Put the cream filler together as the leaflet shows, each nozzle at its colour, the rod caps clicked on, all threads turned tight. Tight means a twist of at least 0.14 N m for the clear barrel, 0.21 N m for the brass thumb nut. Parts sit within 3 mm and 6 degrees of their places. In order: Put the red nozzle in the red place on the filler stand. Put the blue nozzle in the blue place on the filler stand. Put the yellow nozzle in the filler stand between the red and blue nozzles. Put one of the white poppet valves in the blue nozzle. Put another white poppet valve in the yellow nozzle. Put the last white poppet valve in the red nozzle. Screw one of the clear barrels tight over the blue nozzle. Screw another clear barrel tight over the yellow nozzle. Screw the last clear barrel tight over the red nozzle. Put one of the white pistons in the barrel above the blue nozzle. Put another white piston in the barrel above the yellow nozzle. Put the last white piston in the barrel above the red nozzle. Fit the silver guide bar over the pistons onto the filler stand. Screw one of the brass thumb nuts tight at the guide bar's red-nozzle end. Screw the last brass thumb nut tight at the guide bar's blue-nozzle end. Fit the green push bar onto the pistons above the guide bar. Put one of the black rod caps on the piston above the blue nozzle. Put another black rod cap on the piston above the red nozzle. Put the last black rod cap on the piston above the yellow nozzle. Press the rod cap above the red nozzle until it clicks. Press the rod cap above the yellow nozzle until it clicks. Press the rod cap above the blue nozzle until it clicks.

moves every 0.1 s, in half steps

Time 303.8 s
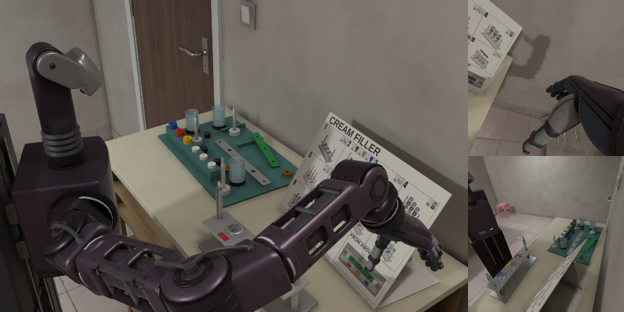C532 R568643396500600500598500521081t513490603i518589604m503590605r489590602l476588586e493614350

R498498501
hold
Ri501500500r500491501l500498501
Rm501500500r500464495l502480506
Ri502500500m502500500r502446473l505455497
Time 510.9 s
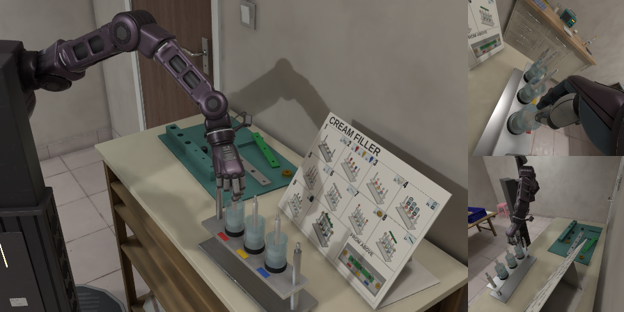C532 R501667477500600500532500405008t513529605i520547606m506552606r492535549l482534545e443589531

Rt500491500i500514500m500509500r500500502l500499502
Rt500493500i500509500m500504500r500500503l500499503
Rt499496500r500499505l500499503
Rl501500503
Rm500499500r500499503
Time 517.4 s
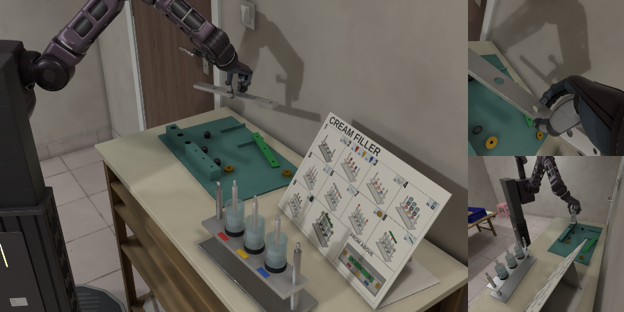C532 R502650578500600500566500575024t513520604i520557605m506557605r492535547l482534543e434569568

Rr499501499l500501499
hold
hold
B499499497
B495495487
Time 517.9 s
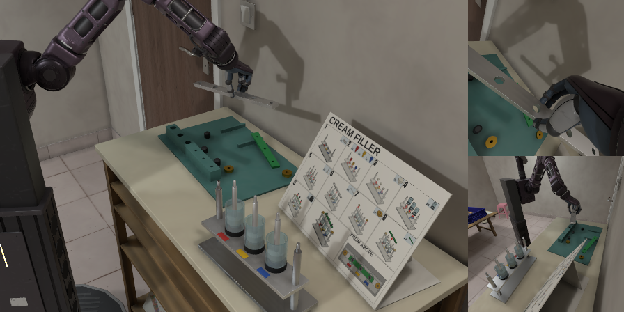C532 R503650577500600500567500575024t513520604i520557605m506557605r491536547l482535542e434569568

B490491472
R502500495 B485486458
B481483446
B478480436
B475478429
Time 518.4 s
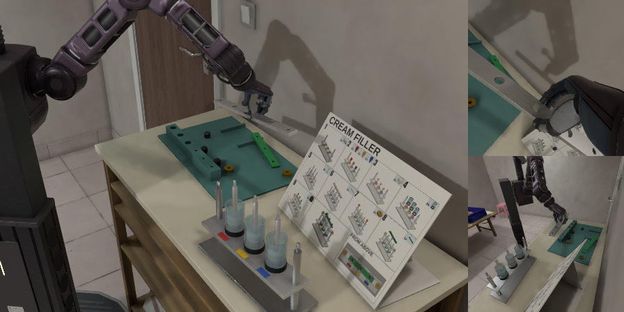C532 R516650537500600500579500561024t513520604i520557605m506557605r491536547l482535542e445569545

B473476425
B473476425
B474478428
B477480434
B480483444
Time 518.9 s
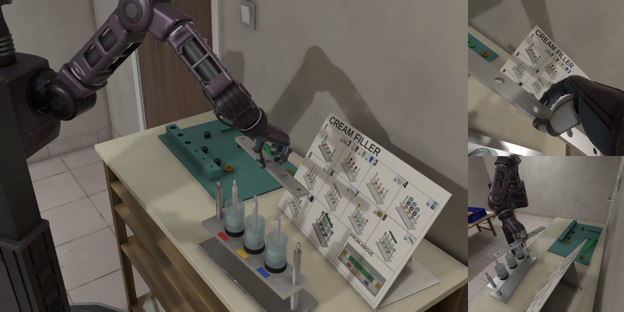C532 R521650478500600500592500538024t513520604i520557605m506557605r491536547l482535542e455569503

B484485454
B489490468
B495495483
hold
hold
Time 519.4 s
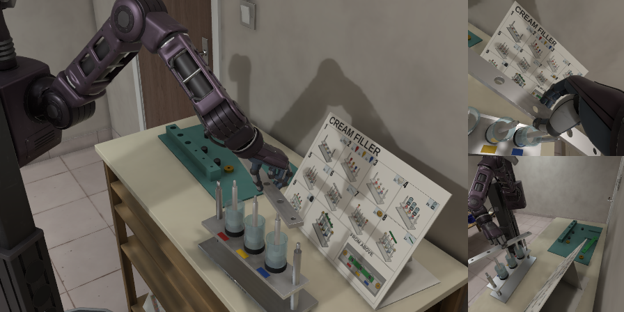C532 R519650460500600500595500531024t513520604i520557605m506557605r491536547l482535542e455569487

hold
hold
hold
R477510498500464500500
R458518500500432500500
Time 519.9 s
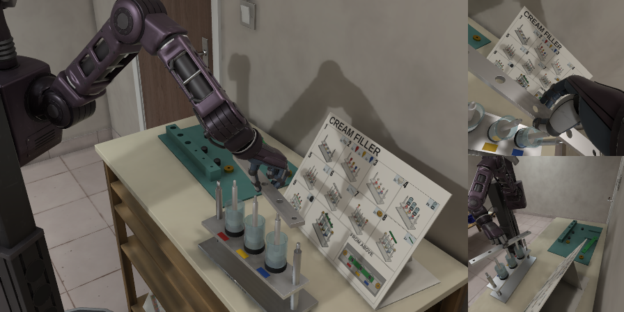C532 R517651461500600500590500544024t513520604i520557605m506557605r491536547l482535542e455570485

R463516498502442499500t502529489m498487495r500501500
R483506497500474500500
hold
hold
hold
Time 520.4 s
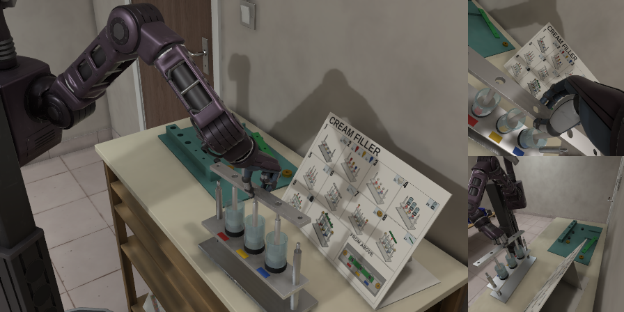C532 R514653460500600500580500560024t512520604i520557605m504557605r491536547l482535542e454572479

hold
hold
R497496504
hold
hold
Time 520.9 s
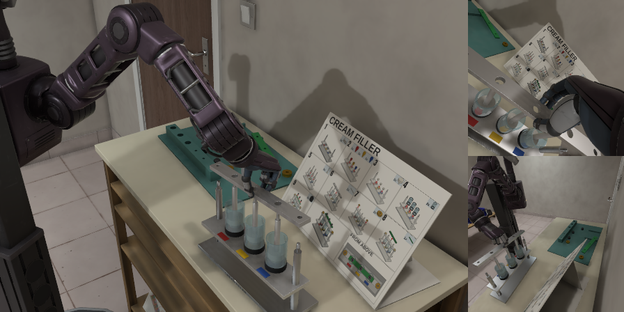C532 R514653460500600500580500560024t512520604i520557605m504557605r491536547l482535542e454572479

hold
hold
R497508504
R495516504500498500500
R495518504
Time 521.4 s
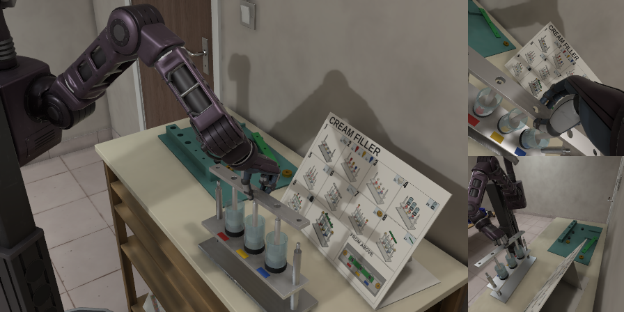C532 R513655460500600500580500561024t512520604i519557605m504557605r491536547l482535542e455572479

R497514504
R497516504
R497522504
R499524503
R499522503
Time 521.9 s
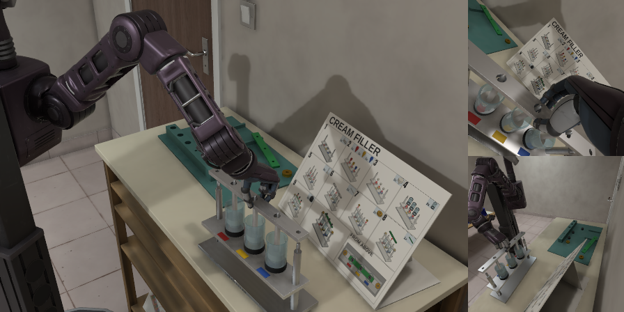C532 R513660460500600500579500561024t512520604i519557605m504557605r491536547l482535542e456575477

R497514504
hold
Rt502529489m501488496
hold
R498512501
R498502501
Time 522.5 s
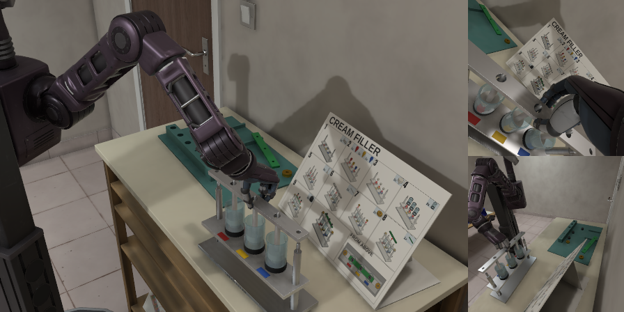C532 R513660460501600500579499561024t512520604i520557605m506557604r491536547l482535542e456575476

R498484501
R499476503
R497478504500500500500
hold
hold
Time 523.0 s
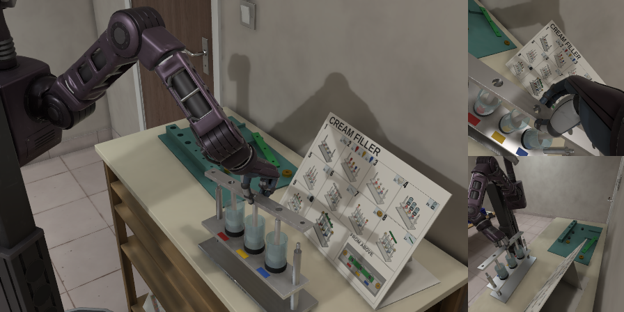C532 R513657460500600500579500561024t510521604i520557605m506558605r491536547l482535542e455573478

hold
R499498503500508500500t505529489m499486495
R499498503500516500500
hold
R497498504500506500500
